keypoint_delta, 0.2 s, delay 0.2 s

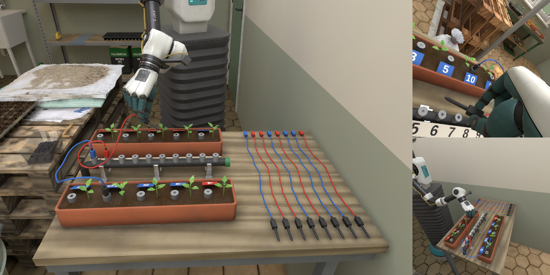R -180 388 721, -11 99 -8, -29 -11 -95, 1, tips 16 35 124, 16 57 125, 6 45 63, -10 44 55, -22 42 51. Base. Camera 586, 1 53 85, 100 -1 0

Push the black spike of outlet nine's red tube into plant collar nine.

R496494522446489501450489509t501514496i502486495m500500500r500500500l501499501 B500500500
